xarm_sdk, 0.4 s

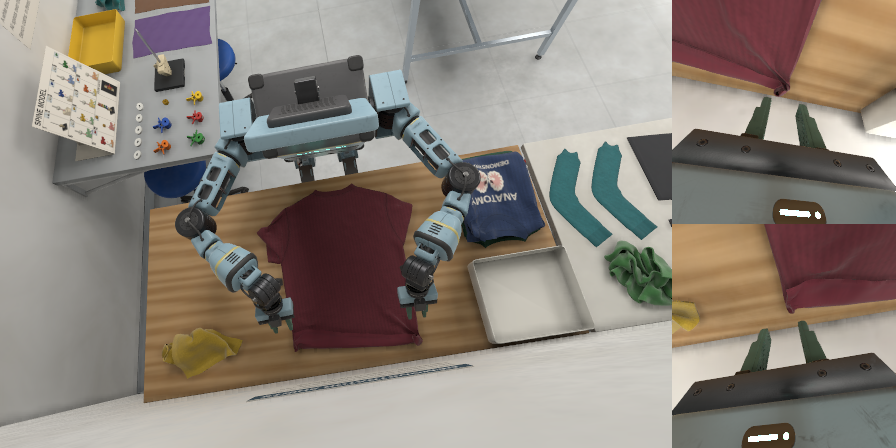R 689 -219 122, 48 1 -88, -4 100 -2, 39. L 714 216 123, 51 -1 -86, 2 100 0, 35. Base. Camera 768 45 1270, -33 -3 -94, 15 99 -9
right.set_servo_cartesian([689.1, -219.1, 122.5, -179.0, 28.5, -177.3])
right.set_gripper_position(301)
left.set_servo_cartesian([713.5, 215.9, 122.8, 180.0, 30.5, 178.6])
left.set_gripper_position(274)
base.move(0.0, 0.0, 0.0)

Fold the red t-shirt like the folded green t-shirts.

right.set_servo_cartesian([704.9, -161.4, 70.0, -178.9, 29.7, -178.3])
left.set_servo_cartesian([752.2, 153.1, 70.3, 180.0, 33.4, 180.0])
